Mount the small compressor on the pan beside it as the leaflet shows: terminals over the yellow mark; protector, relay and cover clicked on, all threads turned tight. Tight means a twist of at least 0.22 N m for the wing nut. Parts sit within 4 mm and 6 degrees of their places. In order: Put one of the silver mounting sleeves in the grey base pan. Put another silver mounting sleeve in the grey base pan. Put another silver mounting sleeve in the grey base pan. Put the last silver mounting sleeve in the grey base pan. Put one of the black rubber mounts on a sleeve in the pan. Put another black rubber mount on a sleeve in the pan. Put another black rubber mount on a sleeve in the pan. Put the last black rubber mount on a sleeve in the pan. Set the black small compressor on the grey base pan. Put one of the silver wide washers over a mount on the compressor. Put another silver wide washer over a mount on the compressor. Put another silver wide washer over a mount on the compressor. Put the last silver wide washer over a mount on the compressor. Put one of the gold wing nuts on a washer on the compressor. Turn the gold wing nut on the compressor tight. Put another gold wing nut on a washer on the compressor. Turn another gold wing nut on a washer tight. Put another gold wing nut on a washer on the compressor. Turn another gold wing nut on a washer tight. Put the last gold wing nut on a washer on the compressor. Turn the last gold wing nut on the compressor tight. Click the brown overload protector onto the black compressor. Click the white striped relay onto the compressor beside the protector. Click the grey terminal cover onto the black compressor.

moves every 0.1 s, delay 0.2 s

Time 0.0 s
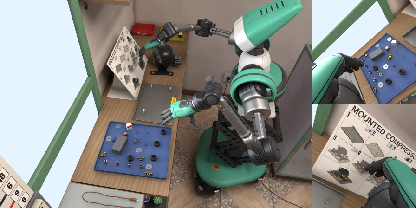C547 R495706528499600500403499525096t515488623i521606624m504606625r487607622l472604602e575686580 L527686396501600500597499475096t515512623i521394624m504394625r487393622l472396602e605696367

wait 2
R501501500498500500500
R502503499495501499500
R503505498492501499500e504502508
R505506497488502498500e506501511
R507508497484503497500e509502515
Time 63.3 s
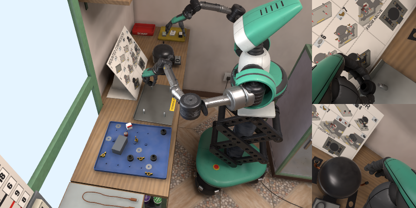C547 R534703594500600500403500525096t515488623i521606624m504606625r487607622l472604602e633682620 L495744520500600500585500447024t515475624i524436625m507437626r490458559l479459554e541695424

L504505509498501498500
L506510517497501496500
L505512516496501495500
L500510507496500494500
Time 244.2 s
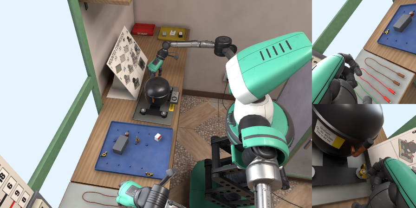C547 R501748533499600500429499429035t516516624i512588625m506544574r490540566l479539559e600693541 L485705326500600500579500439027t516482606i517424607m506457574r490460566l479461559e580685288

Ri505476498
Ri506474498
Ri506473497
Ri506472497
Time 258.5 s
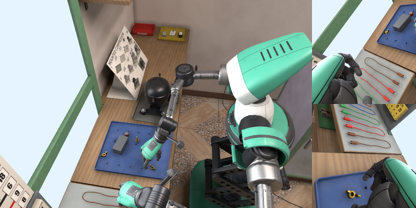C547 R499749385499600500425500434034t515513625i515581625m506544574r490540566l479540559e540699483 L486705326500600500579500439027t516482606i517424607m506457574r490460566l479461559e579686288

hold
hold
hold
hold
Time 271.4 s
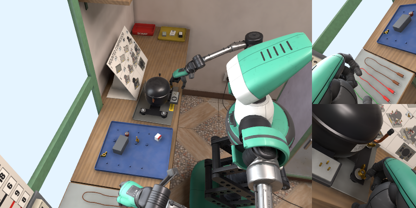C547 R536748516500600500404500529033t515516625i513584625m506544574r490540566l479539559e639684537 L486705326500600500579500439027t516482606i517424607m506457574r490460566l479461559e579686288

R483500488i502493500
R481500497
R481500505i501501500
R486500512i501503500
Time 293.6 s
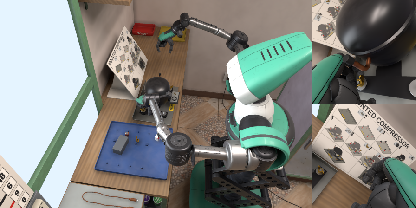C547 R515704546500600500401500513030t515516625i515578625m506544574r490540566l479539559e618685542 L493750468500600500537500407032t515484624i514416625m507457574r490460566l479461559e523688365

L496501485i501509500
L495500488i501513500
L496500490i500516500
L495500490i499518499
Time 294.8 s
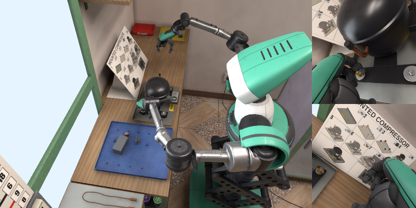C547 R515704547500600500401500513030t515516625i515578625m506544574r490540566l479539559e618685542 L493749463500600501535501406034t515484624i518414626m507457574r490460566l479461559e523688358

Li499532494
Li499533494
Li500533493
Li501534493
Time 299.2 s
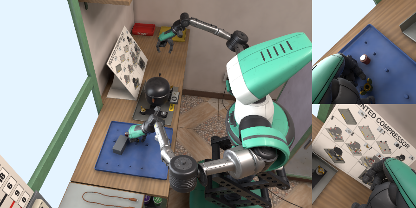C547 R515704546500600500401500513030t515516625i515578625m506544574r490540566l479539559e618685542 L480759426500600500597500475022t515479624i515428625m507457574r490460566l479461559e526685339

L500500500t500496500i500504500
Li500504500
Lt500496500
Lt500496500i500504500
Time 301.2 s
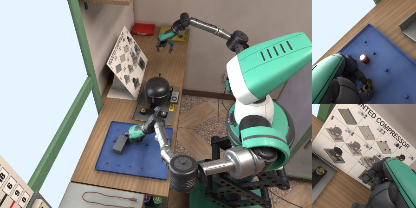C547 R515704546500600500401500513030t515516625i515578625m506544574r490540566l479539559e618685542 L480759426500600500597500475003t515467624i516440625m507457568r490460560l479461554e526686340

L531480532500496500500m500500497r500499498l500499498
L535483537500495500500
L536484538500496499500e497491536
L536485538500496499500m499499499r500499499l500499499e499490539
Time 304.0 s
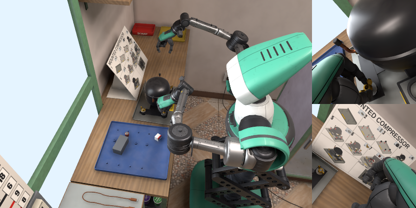C547 R515704546500600500401500513030t515516625i515578625m506544574r490540566l479539559e618686542 L515748466501600501599499490004t516466624i516440625m506456563r489458556l478458551e526691378

L501503501
L501503501
L501502500
hold
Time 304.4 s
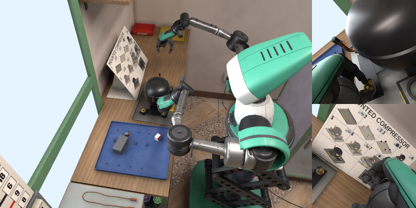C547 R515704546500600500401500513030t515516625i515578625m506544574r490540566l479539559e618685542 L515749466501600501599499490004t516467624i516440625m506456563r489458556l478458551e526693378

hold
L500500500499500500500t500494499i501506498r500499500
L501499500t500498500i500502500r500499500e501505502
L501499500499500501500t500501500i500499500r500501500e501509501
L501499500i500499500r500501500e501510500
Lt500502500i500498500
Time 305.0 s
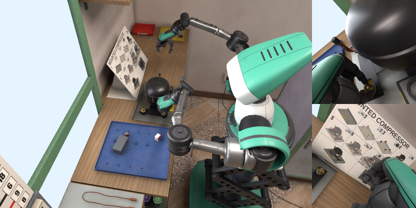C547 R515704546500600500401500513030t515516625i515578625m506544574r490540566l479539559e618685542 L515749466501600500599499490004t516467624i516440625m506456563r490457556l478458551e526694378

L500498500t500503500i500498500
L501498500t500506500i499494500m500500502r500500501l500501501
L503497501t500511500i500489500m500501505r500502503
L507498502t500514500i500486500m500501504r500501506l501502505
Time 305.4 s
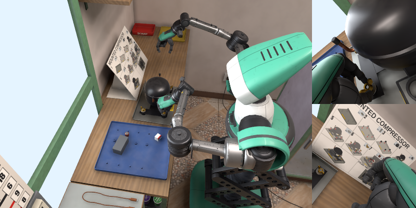C547 R515704546500600500401500513030t515516625i515578625m506544574r490540566l479539559e618685542 L515749466500600500599500490007t515469624i516437626m506456563r490458556l478458551e526696378

L510498503m500501507l501501503
L510499505m500500506r500500503l501501506
L510499507m500500506r500500502
L511499508r500500502l500501504
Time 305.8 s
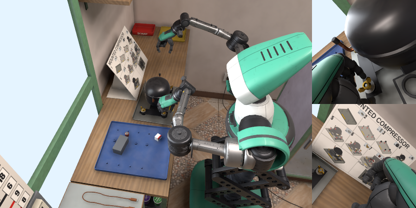C547 R515704546500600500401500513030t515516625i515578625m506544574r490540566l479539559e618685542 L518748467500600500599500490027t515482624i515424626m506457568r490460561l478460555e526696380

L514500507r500500502l500500502
L517500502r500500502
L519500497i500504499r500500502
L516500490
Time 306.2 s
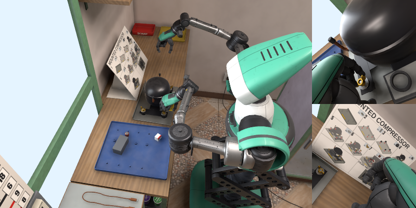C547 R515704546500600500401500513030t515516625i515578625m506544574r490540566l479539559e618685542 L522748470500600500600500490032t515484624i515419626m506457574r490460564l478461559e528697383

L511501484i500507499
L503501481i500507500
L495500481e495497483
L487500485
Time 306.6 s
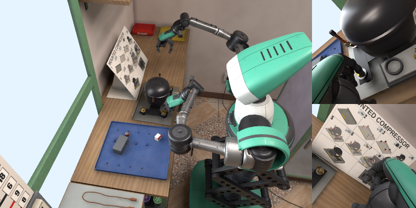C547 R515704546500600500401500513030t515516625i515578625m506544574r490540566l479539559e618685542 L528748467500600500599500490031t515485624i515420625m506457574r490460566l478461560e527698381

L483500491
L481500498i499498500
L481500505i499496500
L485500512i499494500
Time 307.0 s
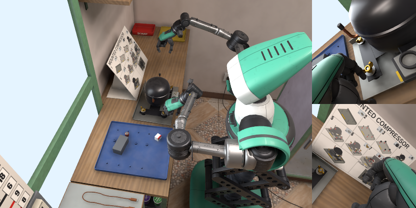C547 R515704546500600500401500513030t515516625i515578625m506544574r490540566l479539559e618685542 L524748461500600500599500489027t515485624i516428625m506457574r490460566l478461560e526697375

L491500517i499492500
L500500519i499493500
L506500518i500494500
L514500513
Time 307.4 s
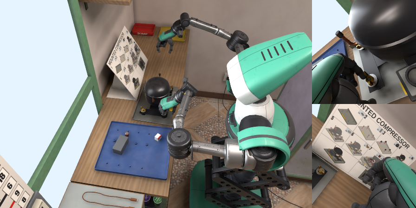C547 R515704546500600500401500513030t515516625i515578625m506544574r490540566l479539559e618685542 L519748465500600500599500490029t515484624i515425625m506457574r490460566l478461560e526697378

L518500508i501500501e503498510
L519500500
L518500493i502505501
L513500486i502508500
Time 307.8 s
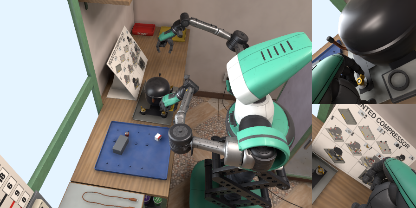C547 R515704546500600500401500513030t515516625i515578625m506544574r490540566l479539559e618685542 L523749470500600500600500490033t515484624i514416625m506457574r490460566l478461560e528697383

L507500482i501510500
L499500480499500499500i500510499e494493484
L492500482i499507499e494491483
L485500487e496493486
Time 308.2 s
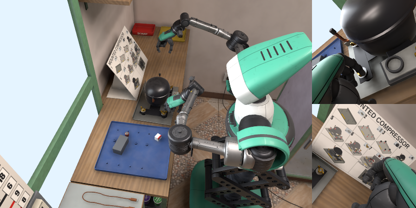C547 R515704546500600500401500513030t515516625i515578625m506544574r490540566l479539559e618685542 L528748467499600500599501490033t515485624i516417626m506457574r490460566l478461560e527697381

L481500494i498500500
L480500502i498497501
L482500508i498495501
L488500514i498493501
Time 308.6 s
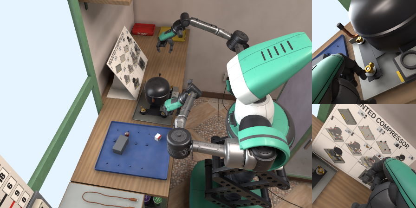C547 R515704546500600500401500513030t515516625i515578625m506544574r490540566l479539559e618685542 L524749461500600500599500489027t515484624i516429625m506457574r490460566l478461560e525695375

L494500518i499492500e504506515
L503500519i500493500
L510501516i501495500
L516499511
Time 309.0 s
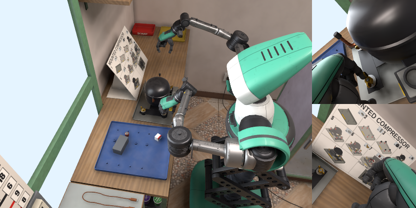C547 R515704546500600500401500513030t515516625i515578625m506544574r490540566l479539559e618685542 L519749465501600499599499490029t515484624i514424626m506457574r490460566l478461560e526695379

L519500504
L519500496i502503500
L516500489i502506500
L510500484i501508500
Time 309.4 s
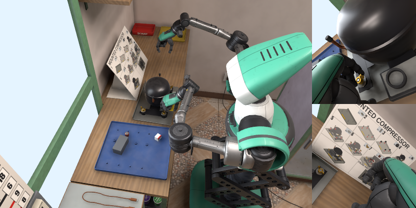C547 R515704546500600500401500513030t515516625i515578625m506544574r490540566l479539559e618685542 L523749470500600499600499490033t515484624i514416625m506457574r490460566l478461560e528697384

L504500481i500510500
L495500481i499509499
L489500484
L483500490
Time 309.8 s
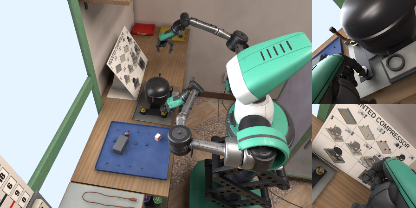C547 R515704546500600500401500513030t515516625i515578625m506544574r490540566l479539559e618685542 L528749465500600500599500489031t515485624i517421626m506457574r490460566l478461560e527698380

L480500497i498498500e498495493
L481500505i498496501
L484500511i498494501
L491501516i499493501
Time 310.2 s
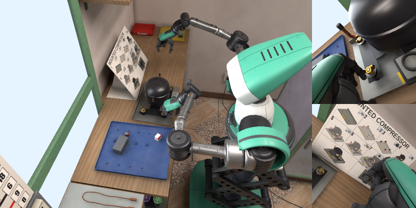C547 R515704546500600500401500513030t515516625i515578625m506544574r490540566l479539559e618685542 L524749461500600500599500489027t515485624i516429624m506457574r490460566l478461560e525697375

L499500518i499493500
L507500517i500494500
L513500514
L516501508
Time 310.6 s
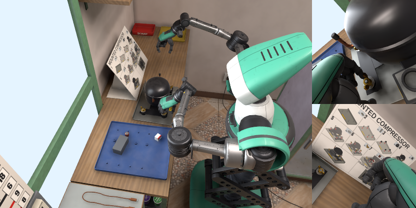C547 R515704546500600500401500513030t515516625i515578625m506544574r490540566l479539559e618685542 L519749466501600499599499490030t515484624i514423625m506457574r490460566l478461560e527697380

L517501501i502502501
L516501495i502505501
L514501492i502509500
L512501493i502513500
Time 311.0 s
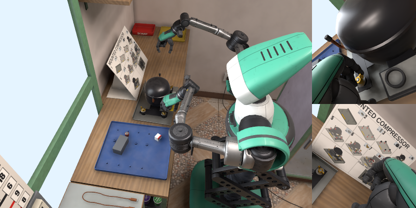C547 R515704546500600500401500513030t515516625i515578625m506544574r490540566l479539559e618685542 L524749470500600500600500490034t515484624i513414625m506457574r490460566l478461560e528698384

L510501494i501517500
L508500494i500521499e499497499
L508500494i499524499
Li498527498
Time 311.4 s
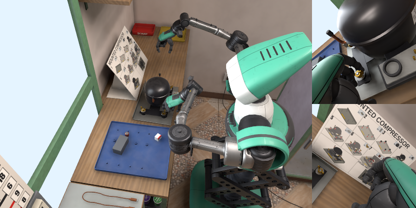C547 R515704546500600500401500513030t515516625i515578625m506544574r490540566l479539559e618685542 L527749468500600500599500490037t516485624i517408625m506457574r490460566l478461560e528698383

L507501495i498529497
Li498531497
Li498533496
Li499535495
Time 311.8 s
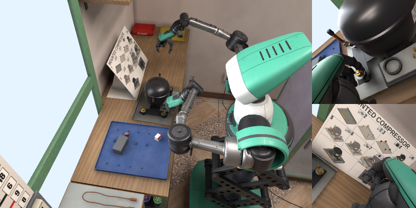C547 R515704546500600500401500513030t515516625i515578625m506544574r490540566l479539559e618685542 L527749468500600500599500489037t516485624i518409625m506457574r490460566l478461560e527697382

Li500536494
Li500538493
Li501538493
Li501539492
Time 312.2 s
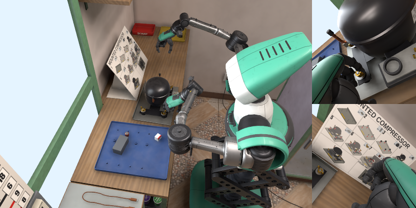C547 R514704546500600500401500513030t515516625i515578625m506544574r490540566l479539559e618685542 L527749468500600500599500489035t515485624i517412625m506457574r490460566l478461560e527697382

Li501538492
L510500493
L511500490
L511500489i501537491
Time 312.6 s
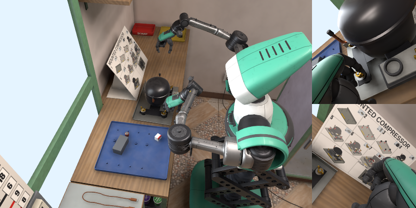C547 R514704546500600500401501513030t515516625i515578625m506544574r490540566l479539559e618685542 L526749468500600501599501489034t515484624i517415626m506457574r490460566l478461560e527697382

hold
hold
hold
hold
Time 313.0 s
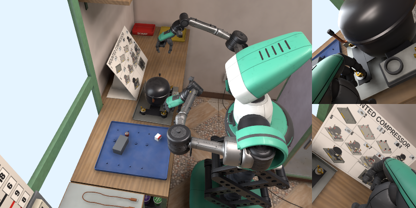C547 R514705547501600499401501513030t515516625i515578625m506544574r490540566l479539559e618685542 L527749468500600501599500488034t515484624i517415626m506457574r490460566l478461560e527697381

hold
hold
Li500538491
hold
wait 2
